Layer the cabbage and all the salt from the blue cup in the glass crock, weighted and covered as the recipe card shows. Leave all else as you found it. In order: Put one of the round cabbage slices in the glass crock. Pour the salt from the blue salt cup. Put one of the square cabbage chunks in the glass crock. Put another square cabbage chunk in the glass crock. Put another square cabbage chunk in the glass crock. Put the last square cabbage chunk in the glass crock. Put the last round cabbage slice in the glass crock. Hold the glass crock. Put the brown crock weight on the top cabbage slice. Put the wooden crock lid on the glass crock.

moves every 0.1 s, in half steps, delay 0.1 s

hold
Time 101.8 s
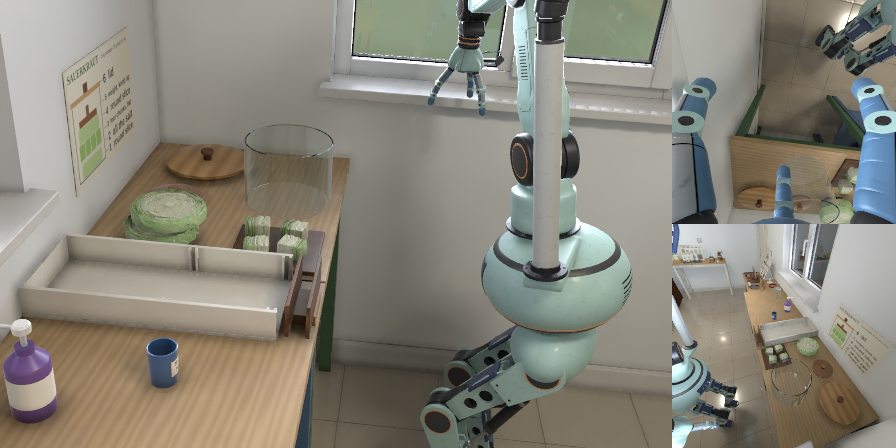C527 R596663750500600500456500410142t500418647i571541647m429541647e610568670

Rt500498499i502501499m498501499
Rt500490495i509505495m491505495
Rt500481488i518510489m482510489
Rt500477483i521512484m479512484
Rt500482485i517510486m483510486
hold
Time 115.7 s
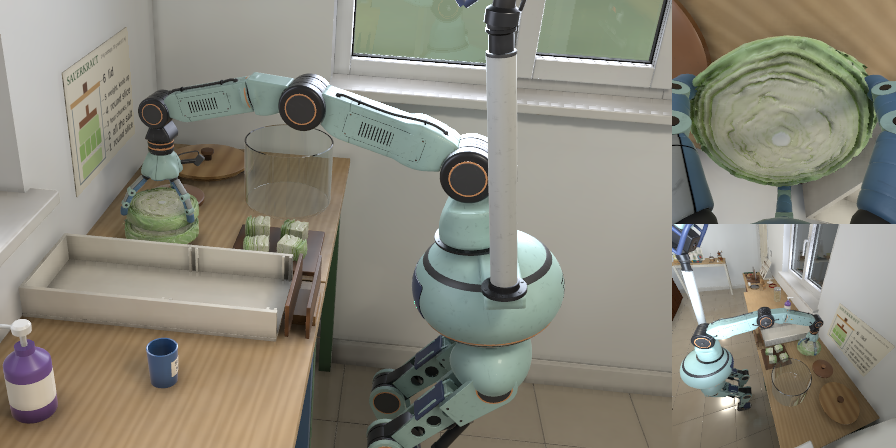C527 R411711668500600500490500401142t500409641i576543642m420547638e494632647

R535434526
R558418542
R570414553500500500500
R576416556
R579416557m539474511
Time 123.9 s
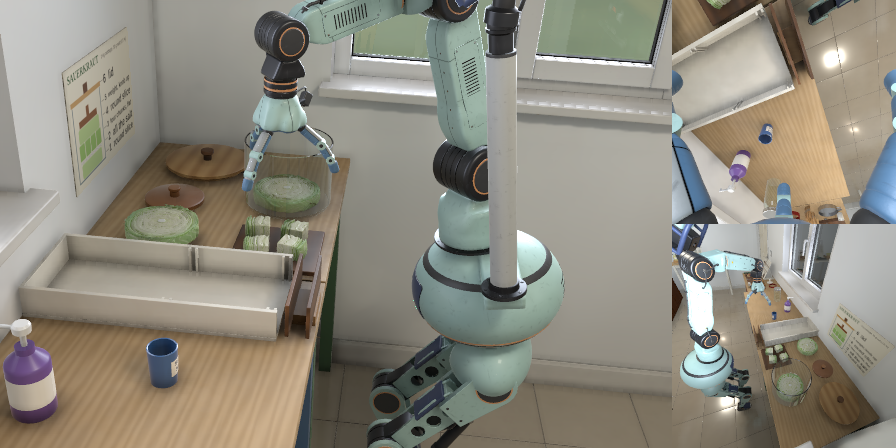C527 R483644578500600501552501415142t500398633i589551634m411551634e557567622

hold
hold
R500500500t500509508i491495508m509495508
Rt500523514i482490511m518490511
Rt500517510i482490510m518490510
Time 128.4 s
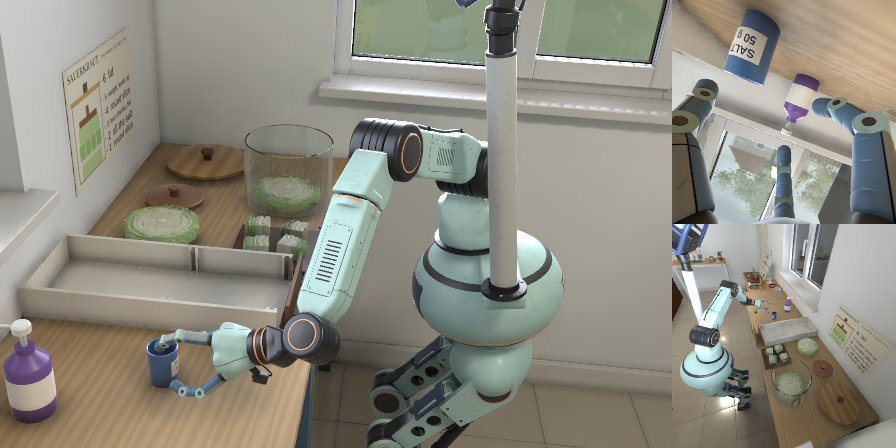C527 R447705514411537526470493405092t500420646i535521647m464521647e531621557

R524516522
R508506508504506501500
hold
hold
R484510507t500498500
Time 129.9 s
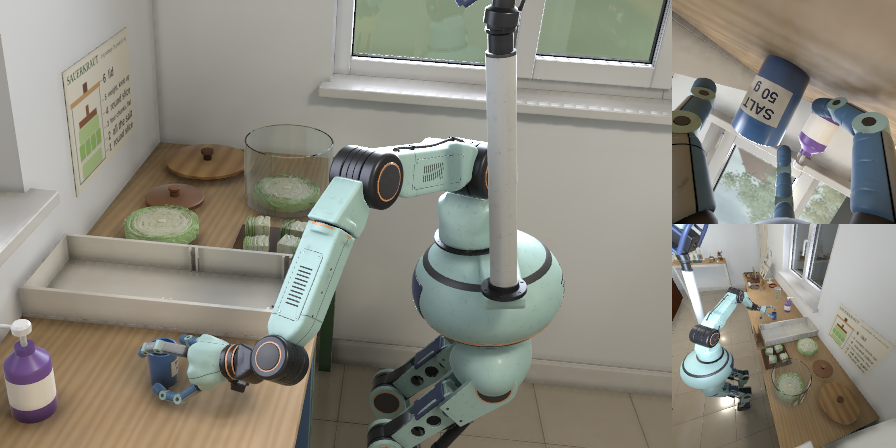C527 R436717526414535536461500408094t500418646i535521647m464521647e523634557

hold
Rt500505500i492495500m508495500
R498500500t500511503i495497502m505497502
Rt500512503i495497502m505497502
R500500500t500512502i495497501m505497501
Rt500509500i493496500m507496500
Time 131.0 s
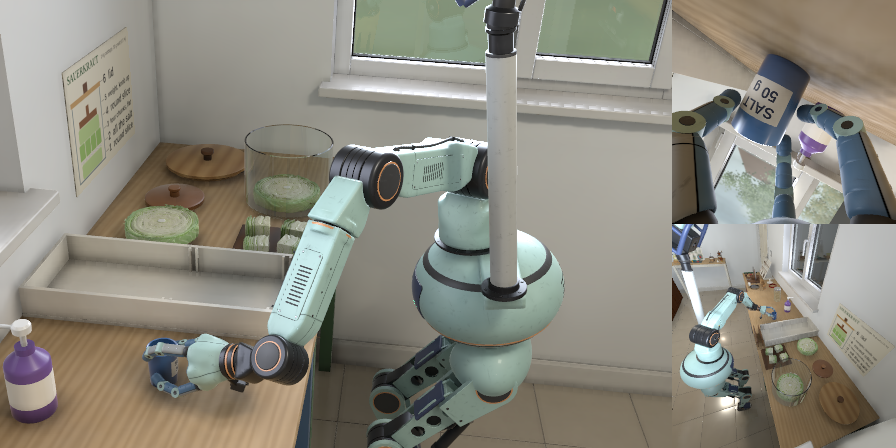C527 R435716526414535536461500408051t500444648i518511648m480512648e523634558

Rt500508498m508495498
Rt500509498i496498499m508495497
R500496500t500513498i495497498
R500472502t500516498i493495497
R498442508t500519498i492493496
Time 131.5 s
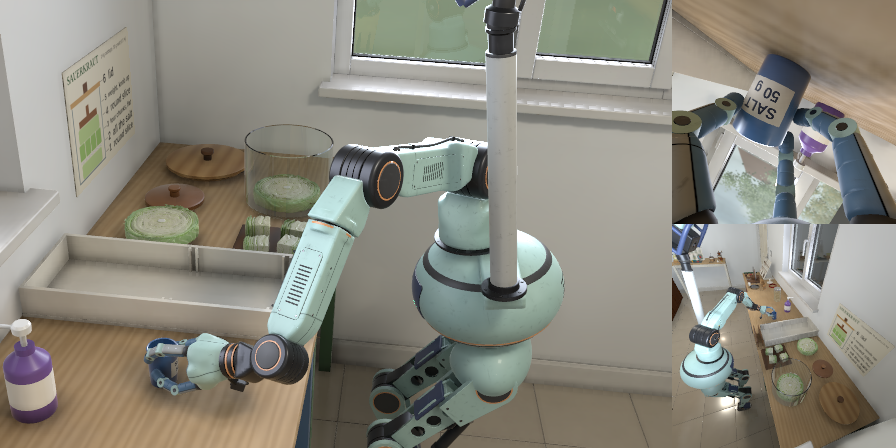C527 R435714526414535536461500408044t500448646i515510648m484513648e523632558

R494416525498504500500t500520497i492491495
R490402545498508502500
R483402568498512502500
R477410585498518502500
R470428598496520501500t500502501i498493498
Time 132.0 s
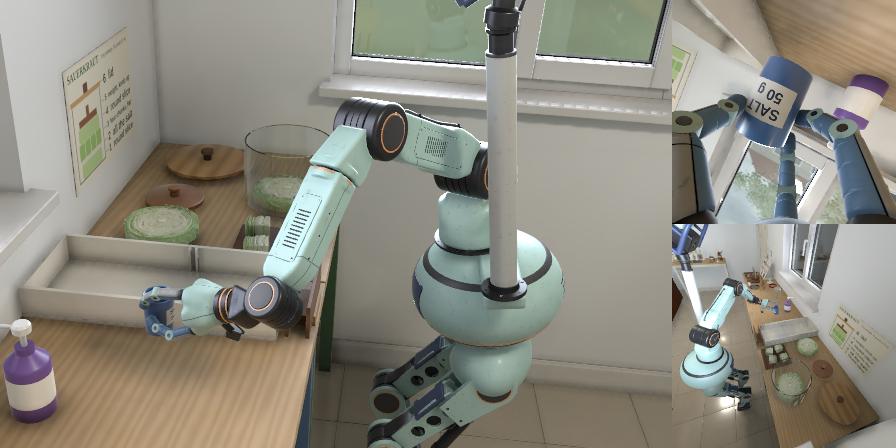C527 R432689541417535543454497411044t500450646i514512648m484515648e523612569

R467444609495522503500t500503501i498489497
R469458620495524503500t500505502i496487496
R472466623495526503500t500511501i494487495
R477474622495526505500t500517499i492489494
R482478625495526505500t500520498i491491494
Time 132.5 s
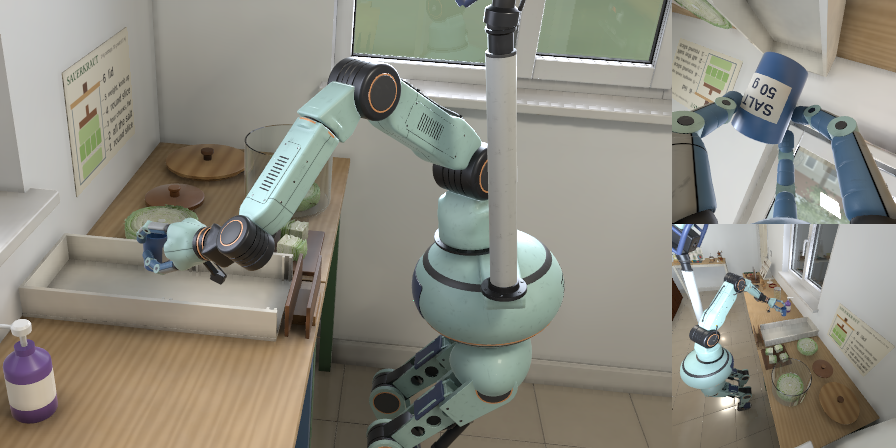C527 R424678574427535558436491424044t500445648i516507647m486511647e520601585

R488480624497526505500
R492480627497526505500
R498482627495526505500
R504480628495526505500
R508480627497526505500
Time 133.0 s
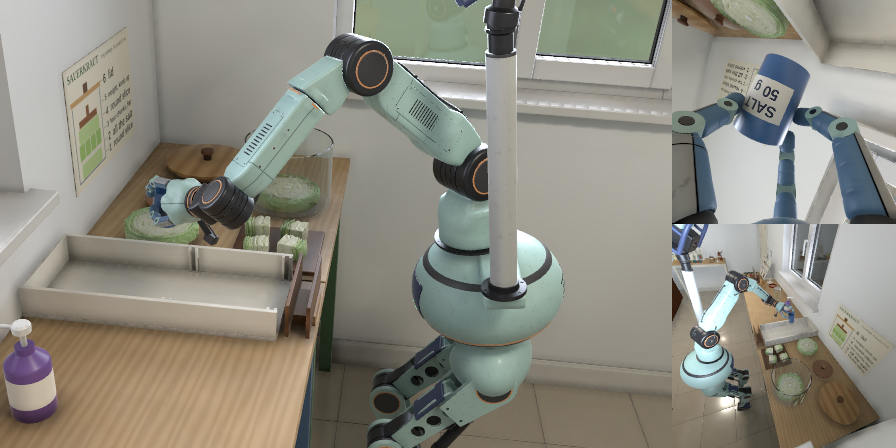C527 R423673606439535571421485440044t500448648i515509647m486513648e518596596

R511482625497528505500
R515482624497528505500
R519482623497528505500
R523482626497528505500
R525482627496528507500
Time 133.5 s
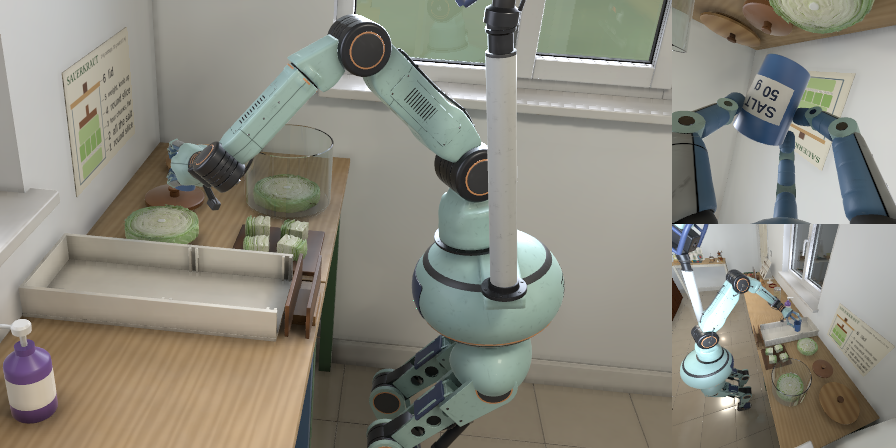C527 R428668645459535584409478465044t500448648i515509647m486513648e518590613

R529486625496530507500
R530486622498530508500
R532486624498530508500
R534488620498530508500
R536488621498530508500
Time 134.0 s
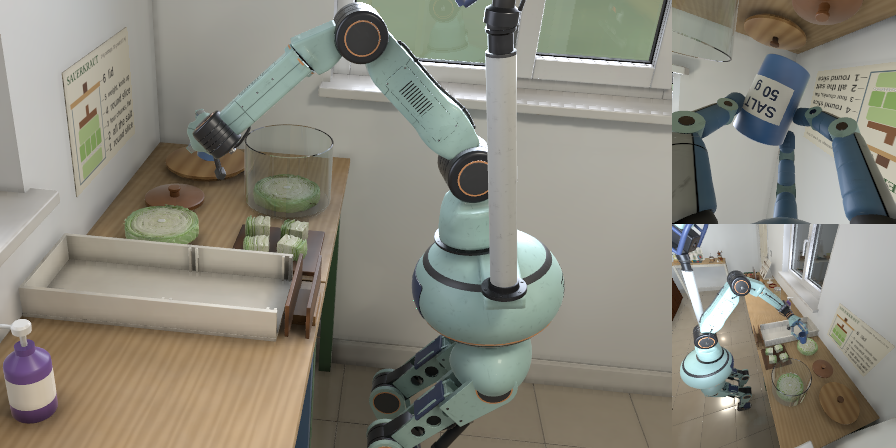C527 R437664679481536592405470492044t500448648i515509647m486513648e519588626

R538488623500530508500
R538492621500530508500
R538494621500532508500
R538496615501530506500
R537496611501528506500
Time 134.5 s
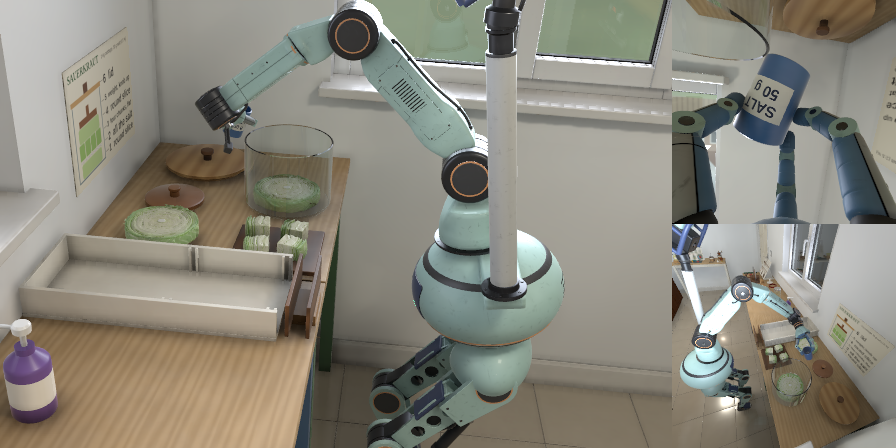C527 R449662713506536593409463520044t500448648i515509647m486513648e517591639

R531498591503522507500
R522498564503516505500
R511500531502508502500
hold
hold
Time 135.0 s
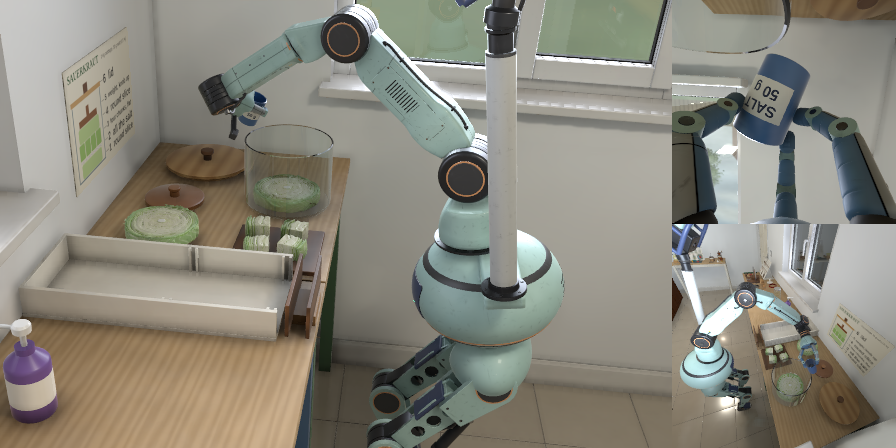C527 R454662728516535592414459531044t500448648i515509647m486513648e515595646

hold
hold
hold
R506502501503506513500
R509504504508512530500
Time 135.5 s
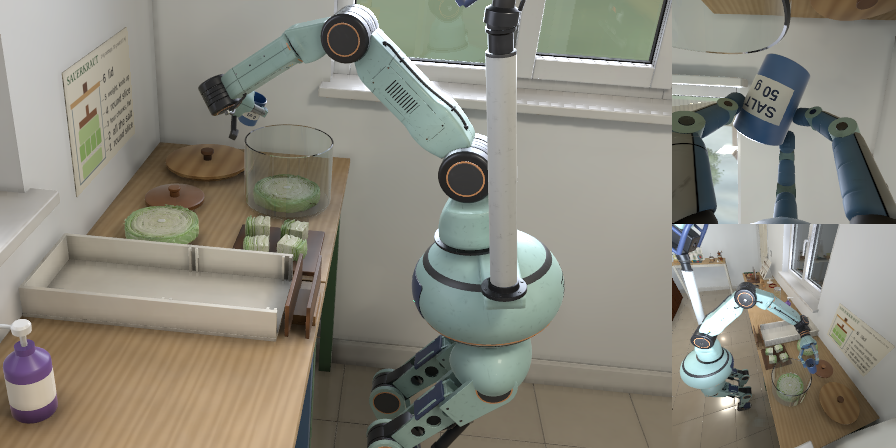C527 R455662728517535592416455532044t500448648i515509647m486513648e515595646

R513506507511516543500
R514508509513518550500
R518510510515518553500
R519510508514518554500
R517508506514518556500t500505499i497498499
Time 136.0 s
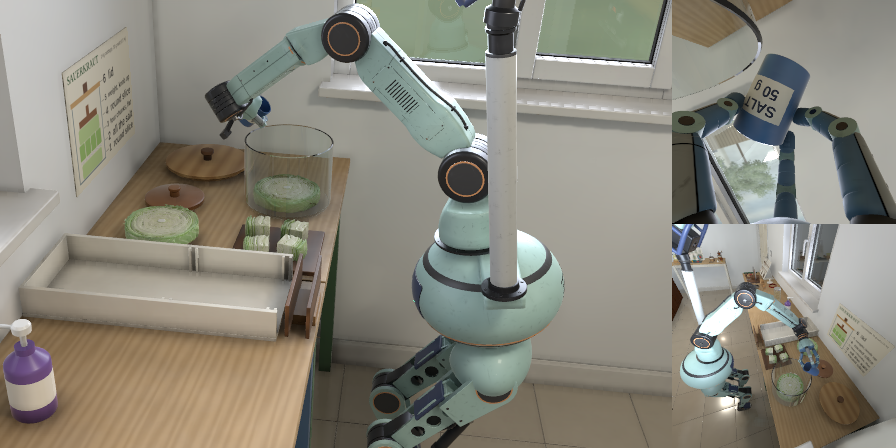C527 R459665731516531594452419535044t500448648i515509647m486513648e515594647

R517508506514518556500t500508498i495497499
R521510507516518555500i494495498
R521510505518516555500t500512498i492494497
R525510499518514555500t500516498i492493495
R527510498520514556500t500520497i493493495
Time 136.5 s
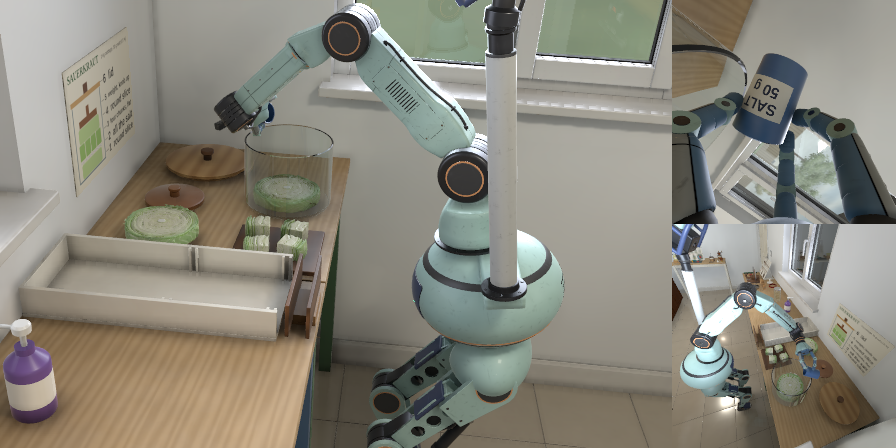C527 R464667732516525595500403525043t500447646i513509648m486512647e516594647

R527510498520514556500
R525510497521512554500
R522508495517510543500
R515508495512506529500
R513506497509504525500
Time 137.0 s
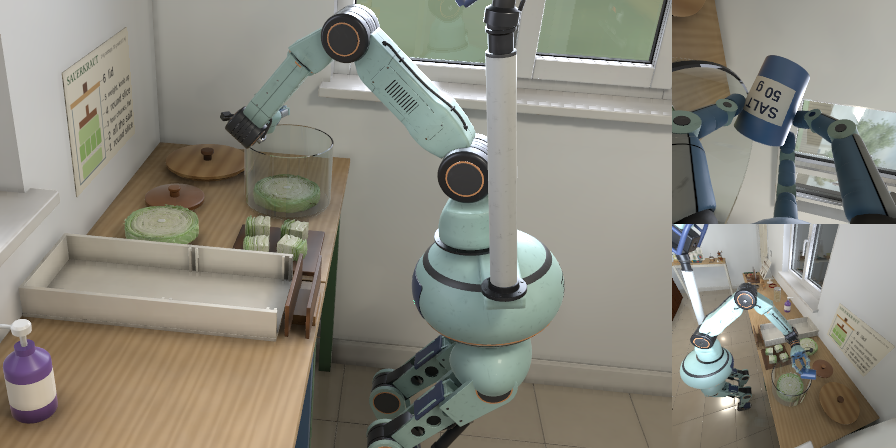C527 R471669731517516597546411506042t500449646i513511647m485514648e515595648

R513506497509504525500
R513504497509504525500
R513504495509504523500
R513504495509504523500
R513506497511502525500
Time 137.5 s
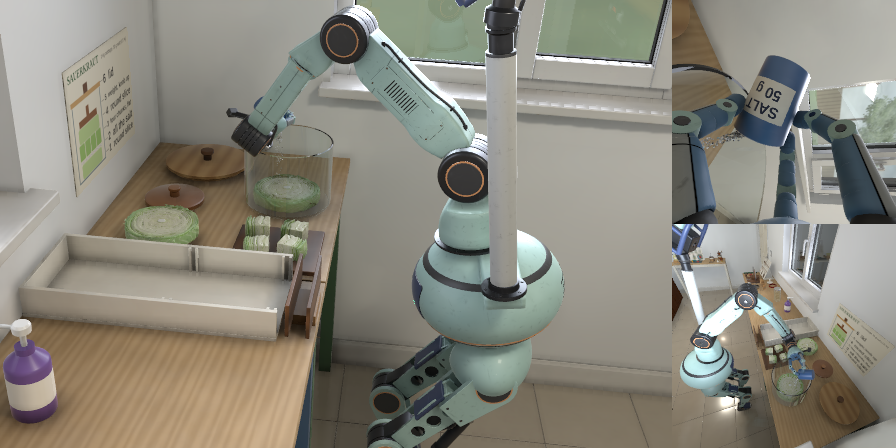C527 R474670730518511598565424497042t500449646i512511647m485514648e515596648

R513506497511502525500
R513506497509502523500
R513506497509502525500
R513504495509502523500
R512496492512502519500
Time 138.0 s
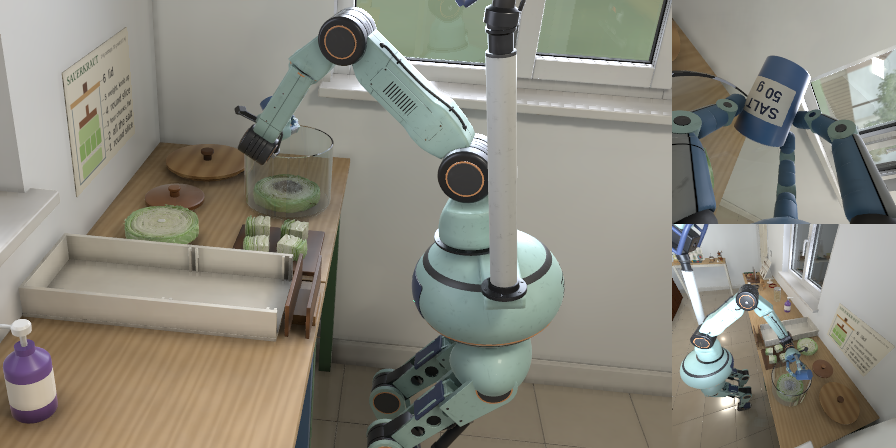C527 R478672729517505598582444489042t500449646i512511647m485514648e514597648

R511488488515502516500t500503501i502496499
R509486486518500512500t500505502i503493499
R509486486518500512500t500508502i502491499
R511484488518500512500t500512502i501490499
R511484488516500512500t500517499i498490498
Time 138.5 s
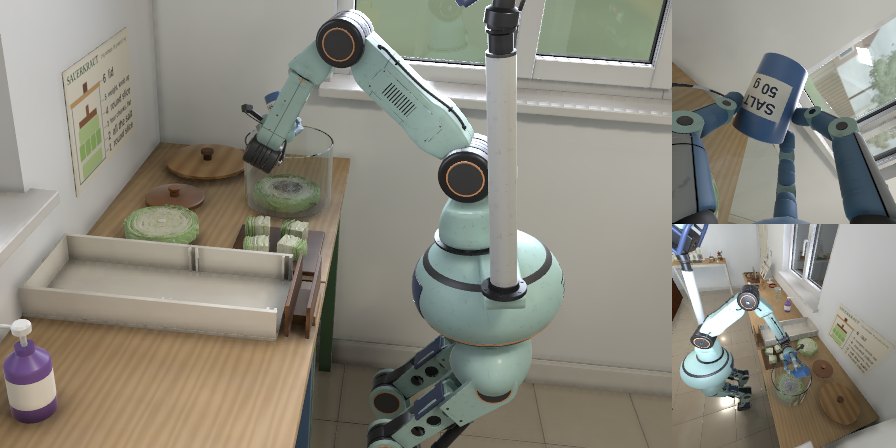C527 R481668725517492598588458481043t500446648i516508647m487512647e512598647

R506492493511500507500t500519498i496490498
hold
hold
hold
R493496505491502484500
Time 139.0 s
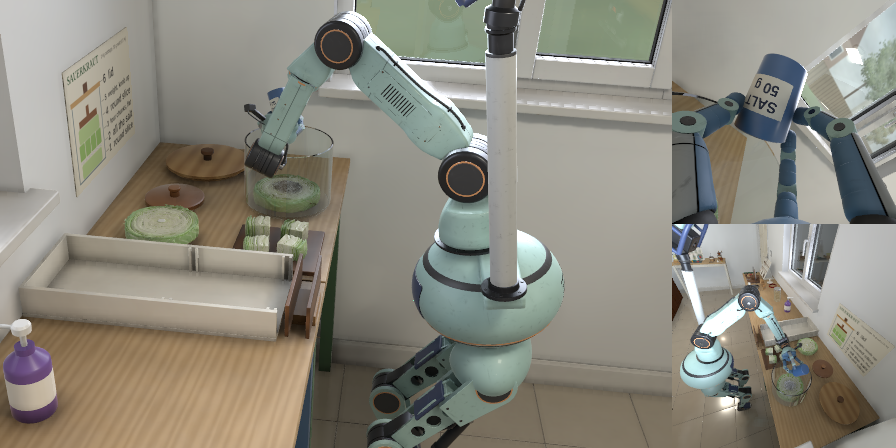C527 R482667724518488598590461479043t500448648i515509649m487513647e512599647

R483494511483502465500
R474492515476502452500
R467490517472502442500
R465488517469500438500
R466488515469498438500
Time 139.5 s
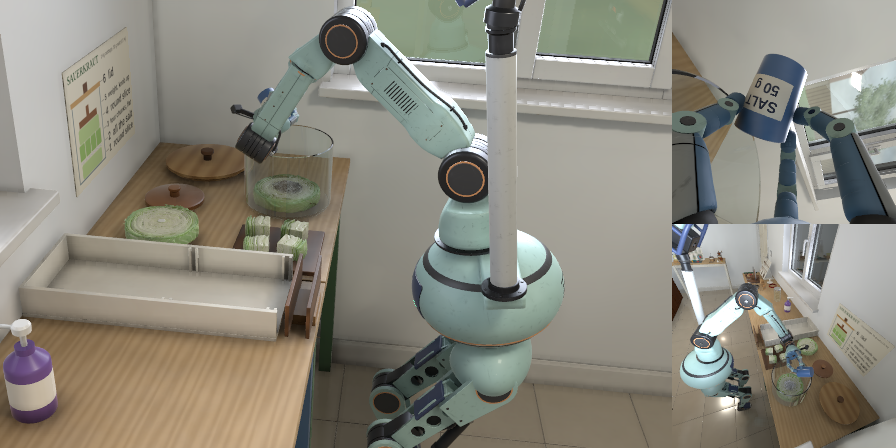C527 R475665728518501598565425489043t500448648i515509649m487514647e514596647

R466488513469494438500
R463488510467490435500
R463488508469488438500
R463490502471486438500
R461492481473480439500
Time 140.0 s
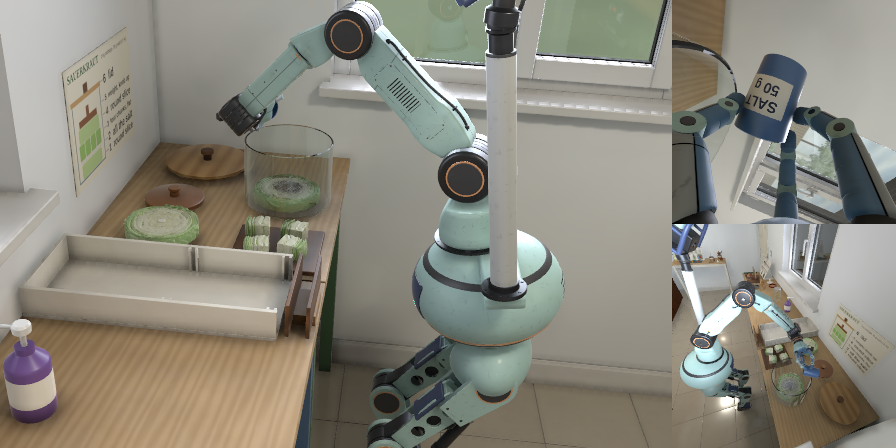C527 R465663731517522596505402521043t500448648i516509649m487514647e517593646

R457492455477472437500
R455496426485466439500
R454498404490462442500
R459500392492460443500
R461500389494460443500
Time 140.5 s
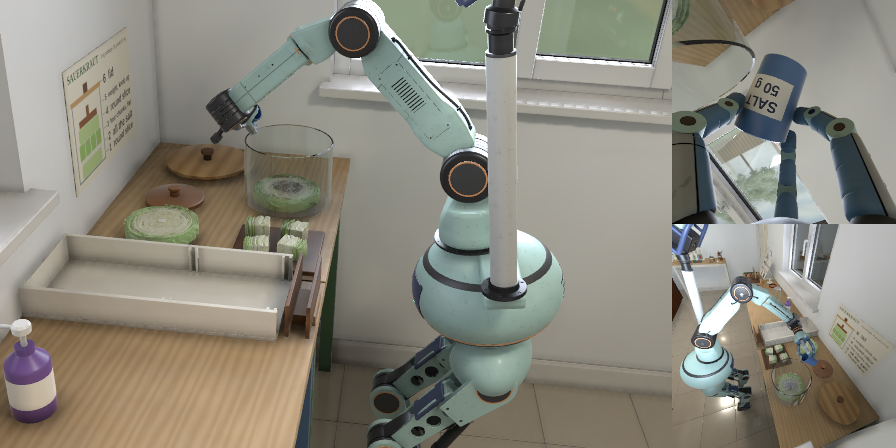C527 R453662712503530595449419527043t500448648i516509649m487514647e518590639

R461502389498460446500
R458504384501458451500
R457506380503460458500
R457510382504462464500
R457514382505464470500
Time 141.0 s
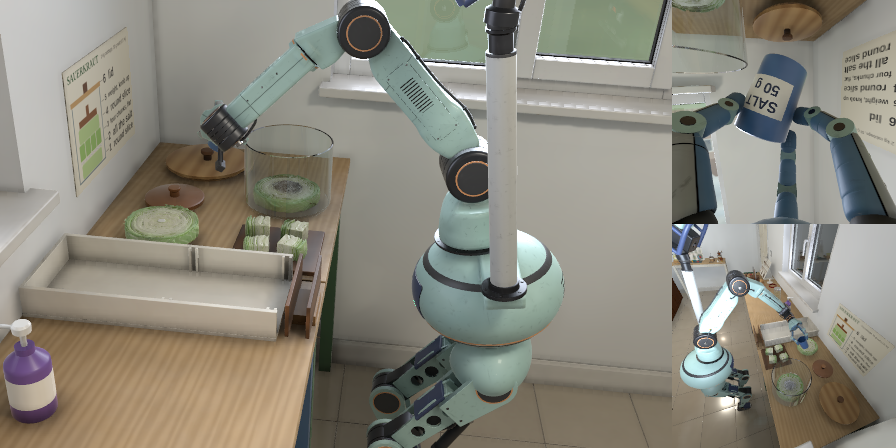C527 R439664677479534592410456496043t500448648i516509649m487514647e520587625

R458514384506466475500
R461514381507468479500
R464514377506468481500
R469516380505470485500
R473516381505472489500
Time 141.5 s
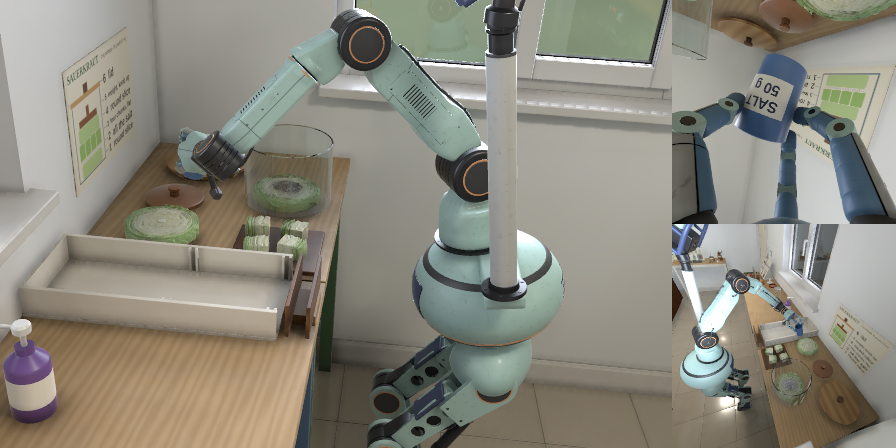C527 R429668643459535584409475466043t500448648i516509649m487514647e518590612

R476518378505472489500
R479518376506472491500
R483518375506472493500
R489516377503472495500
R495518376503474495500
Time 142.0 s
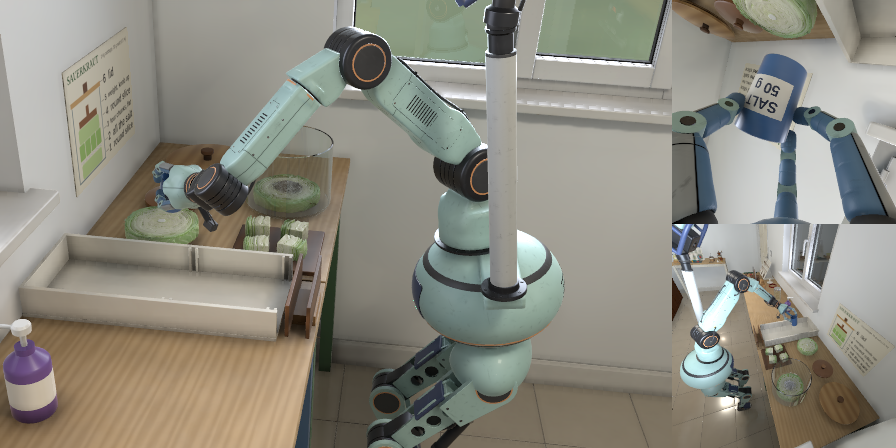C527 R423672612443535574418484444043t500448648i516509649m487514647e517594601

R499518377505474495500
R503518376505474495500
R510518375505474495500
R516520374505474495500
R519524377505476497500
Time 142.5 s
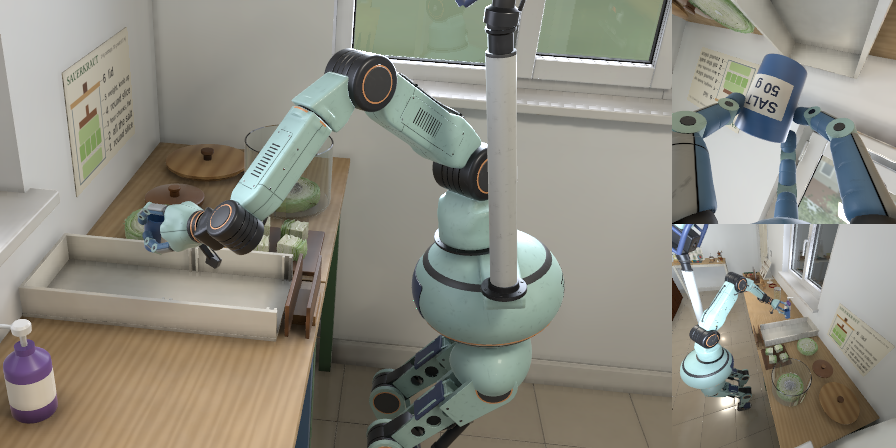C527 R424678574427535559435492424043t500448648i516509649m487514647e520602584

R523532378505476497500
R526538383505476497500
R527546389505478497500
R528558395505478497500
R528570402505480497500
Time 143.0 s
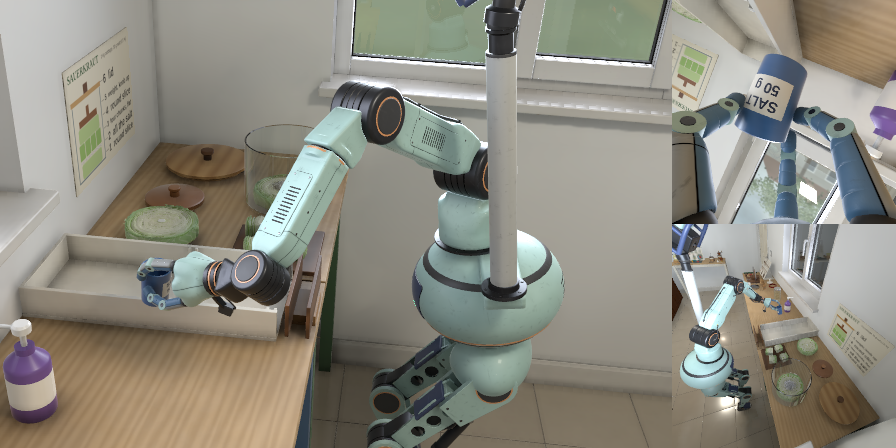C527 R431690541417535544452498412043t500448648i516509649m487514647e523613569

R527572418502484498500
R520566437502488498500
R511552459502490498500
R504528480
hold
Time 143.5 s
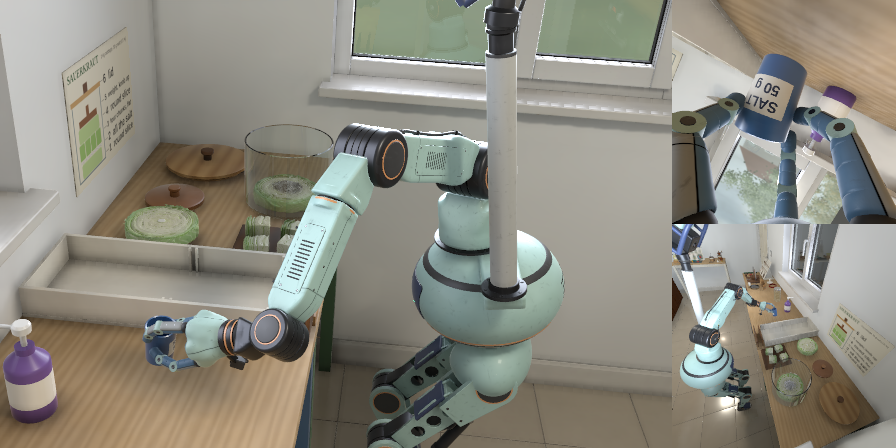C527 R435705526414535536461500408043t500448648i516509649m487514647e524625560

R502500500
hold
R500502500
R498518500
R500534500
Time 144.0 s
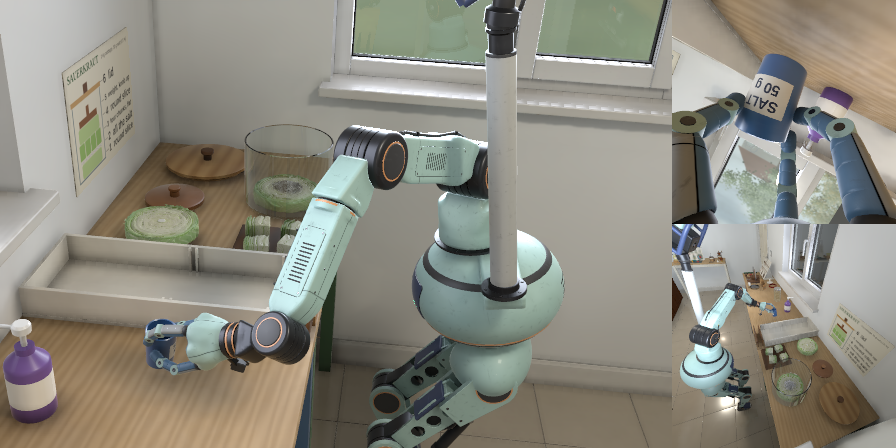C527 R435707526414535536462500408043t500448648i516509649m487514647e524627559

R500540500
R500534500
R500530500
R500524500
hold
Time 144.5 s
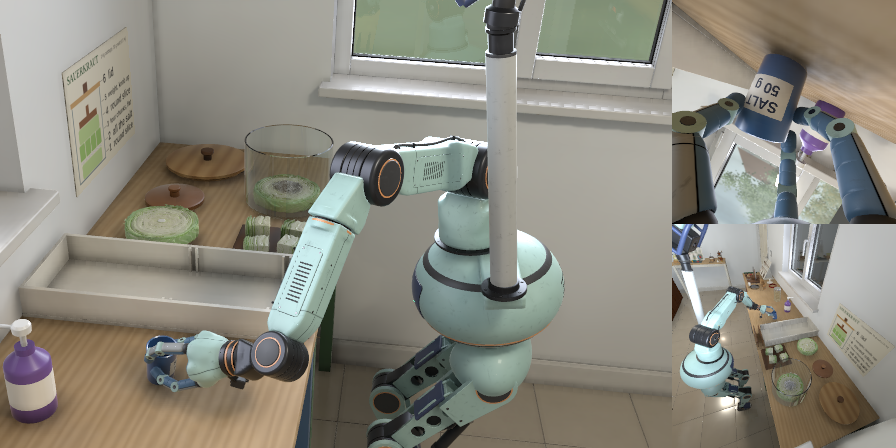C527 R435715526414535536461500408043t500448648i515509649m487514647e523633558

hold
R500506498
hold
Rt500488500i505503500m494503500
Rt500487499i505503499m495503499
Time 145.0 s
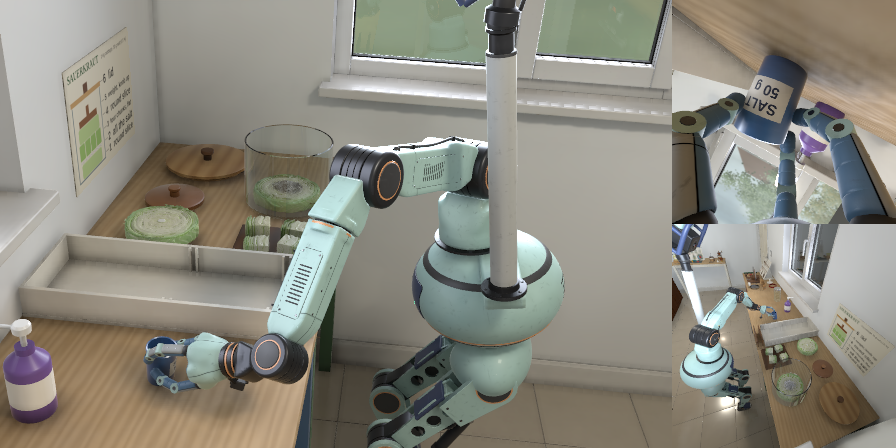C527 R435716526414535536462501408044t500447648i514509648m485513648e523634558

Rt500483497
R500500500t500488498i505503499m494503499
Rt500495500i505503499m492501500
Ri506503499m491501500
Rt500499501i507503499m491502500
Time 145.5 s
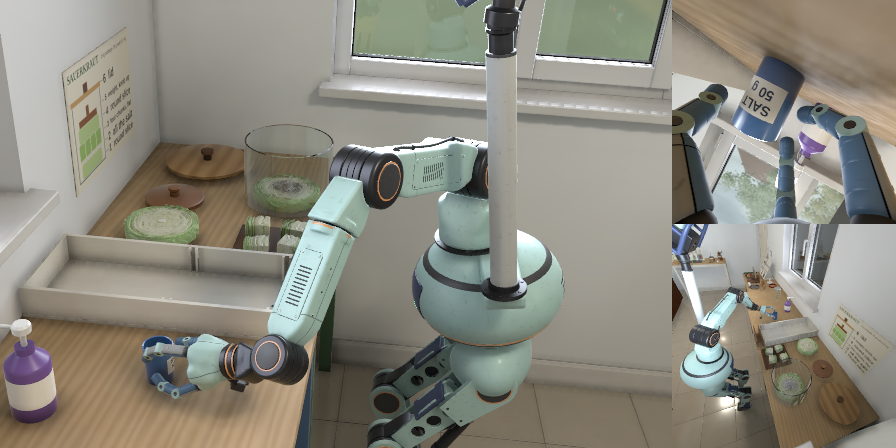C527 R435717526414535536462500408066t500430646i521513647m476517647e523634558

Rt500497501i507503500m492503500
Ri508504500m492504500
Rt500496500i508505500
Rt500494499i508504500
Rt500494499i505503500
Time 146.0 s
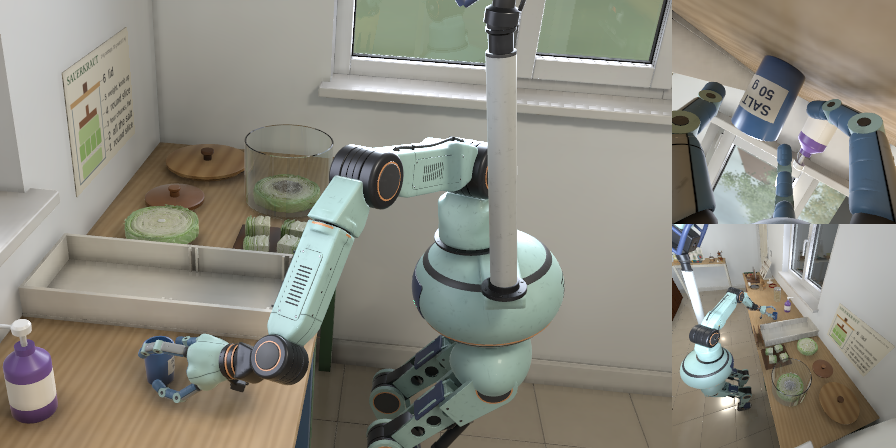C527 R435717526414535536462500408086t500425647i533519646m465521647e523634558

Rt500494499m499500500
R504498499
R518484492
R536470484
R548458480
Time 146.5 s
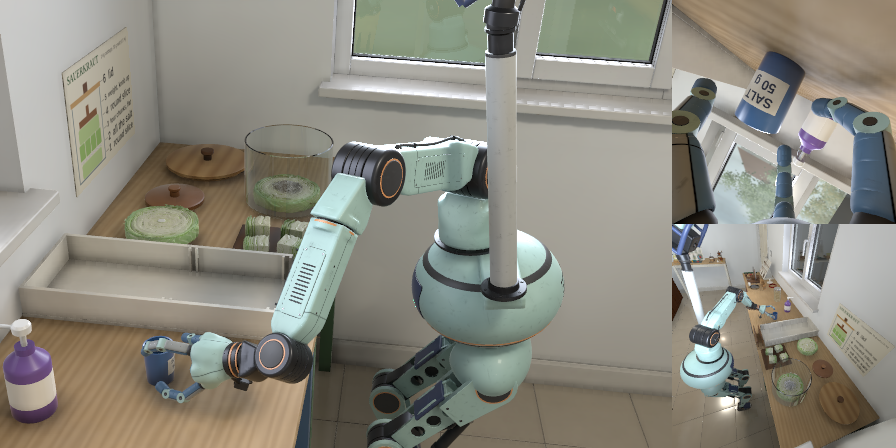C527 R440713524414535536462500408093t500419646i535520646m465521647e525631557

R550444478
R543420481
R533396481496500501500
R508388481480496508500
R484388478464490513500
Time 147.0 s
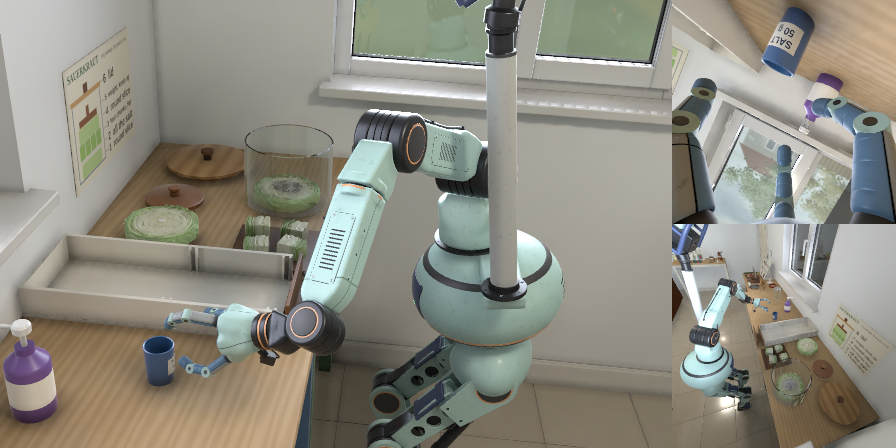C527 R449693519413535534463496407093t500419646i535521646m465521647e532617558

R468404477454486514500
R462420477448482513500
R462432477444480510500
R468440478443478506500
R478444481445478500500
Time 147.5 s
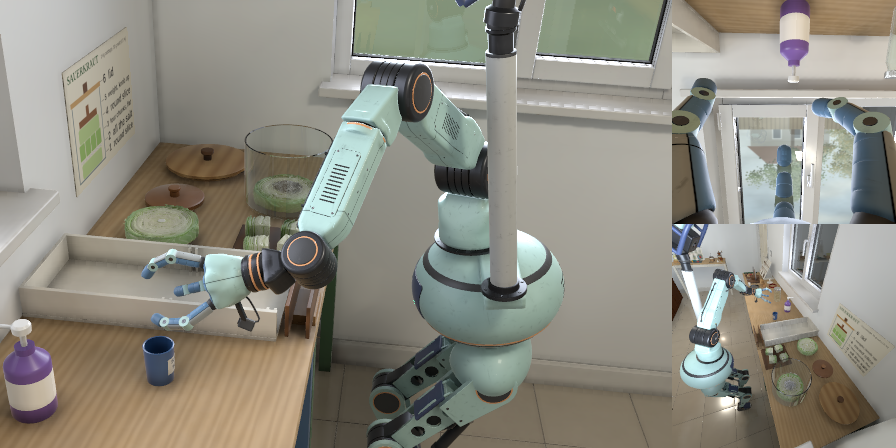C527 R440669511406534503479450416093t500419646i535521646m465521647e534599571

R485446484444476496500
R496448489445474488500
R509454496449474480500
R521460507451476473500
R533470516455478465500
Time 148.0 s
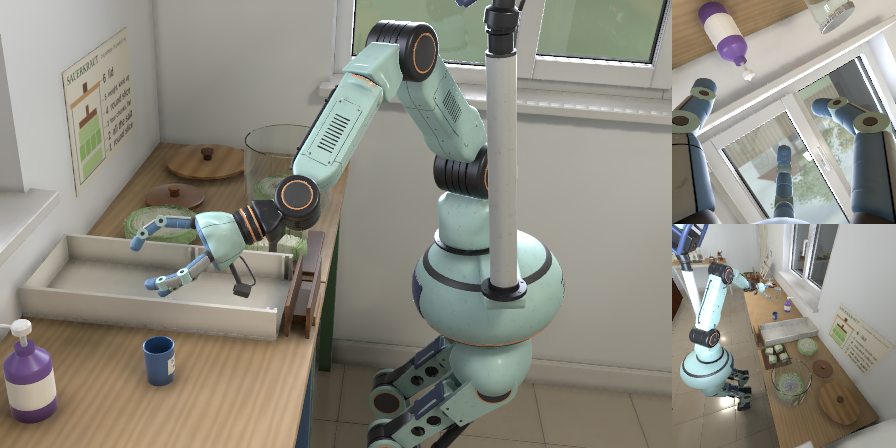C527 R439655507413535466486416448093t500419646i536521646m465521647e536586587

R547478529461482456500
R558490544468486450500
R566502562477494446500
R570510573486498444500
R554512559493500457500
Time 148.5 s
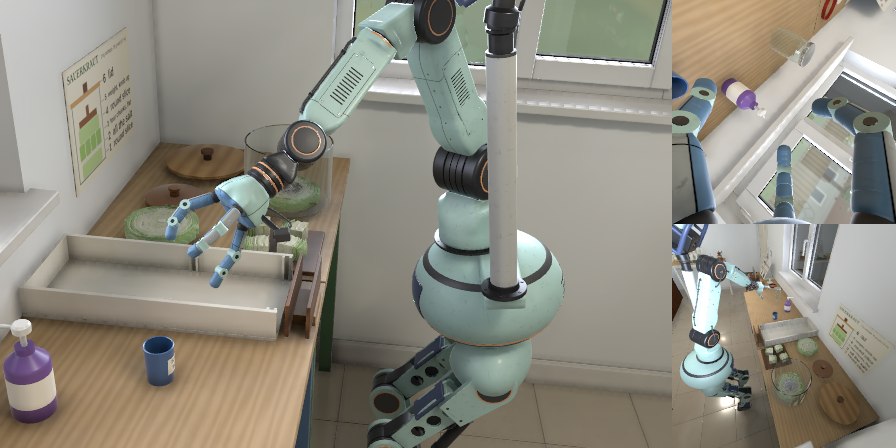C527 R455652518437554444452416473093t500419646i535521646m465521647e545574606

R532514542499502475500
R521516533504504482500
R518510529504506484500
R520508529504506484500
R520508529504506484500
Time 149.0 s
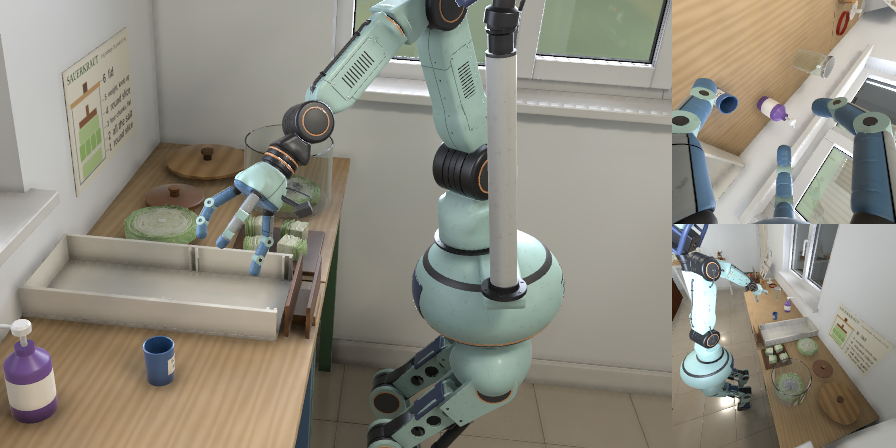C527 R464655528449565444435428476093t500419646i535521646m465521647e551570615

R521510533504506482500
R538516560506512473500
R554520590510520463500
R560522608515526462500
R559522610518530465500
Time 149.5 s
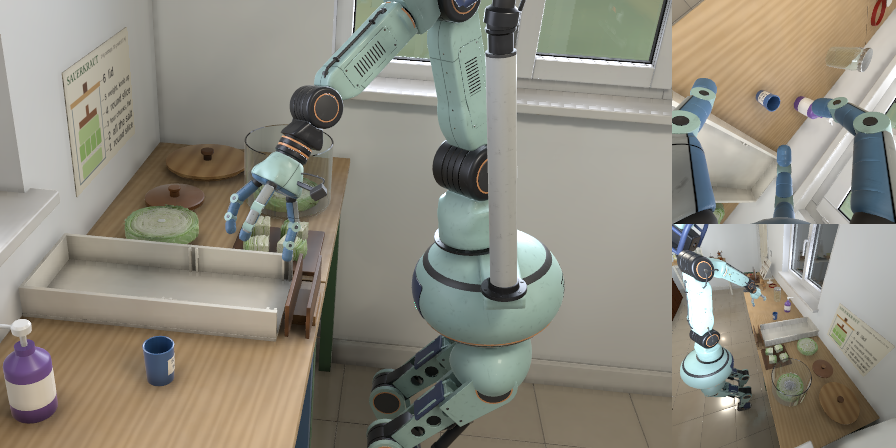C527 R477660549462582457414451483093t500419646i536521646m465521647e561566624

R556518609521534470500
R551516610523536472500
R550514614524538475500
R549510611525538479500
R548504607524540483500
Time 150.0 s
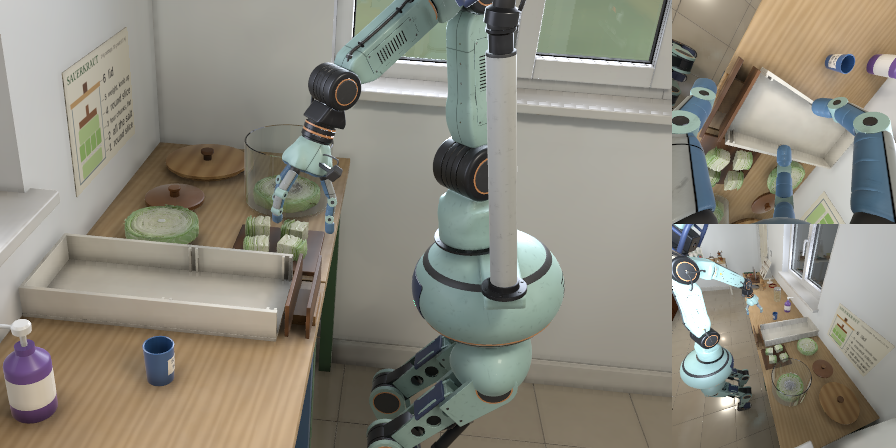C527 R492664580473595485404474508093t500419646i536521646m465521647e574564632

R543502600523538487500
R534500577520530492500
R525498555515522495500
R512498529509512496500
hold
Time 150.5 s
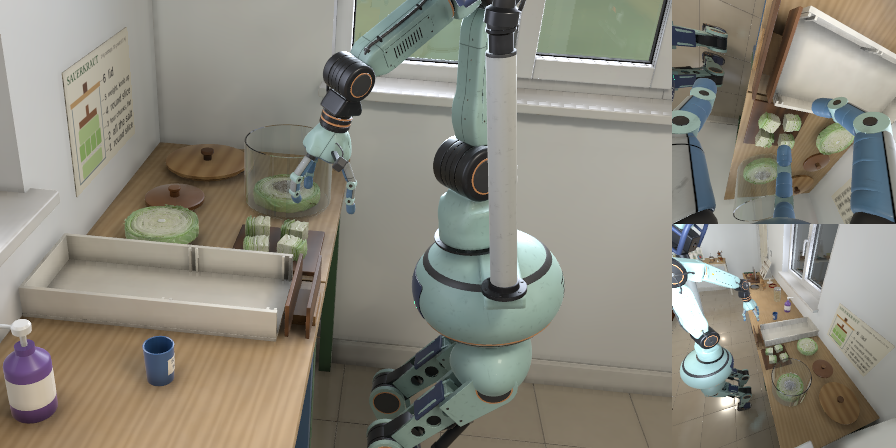C527 R500664599479598505406478528093t500419646i536521646m465521647e581564636

R500502500502500500500
R500502498
hold
hold
B500497500
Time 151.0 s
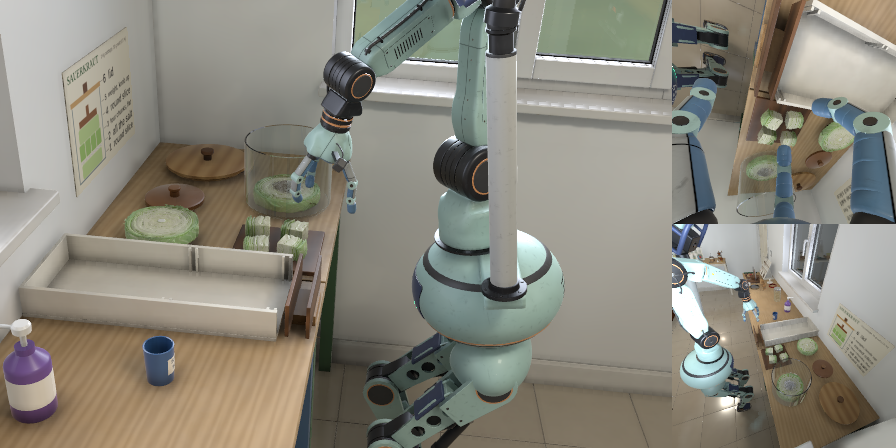C527 R500664599479598506407478528093t500419646i536521646m465521647e581564636

B500492500
B500485500
B500479500
B500475501
B500471501
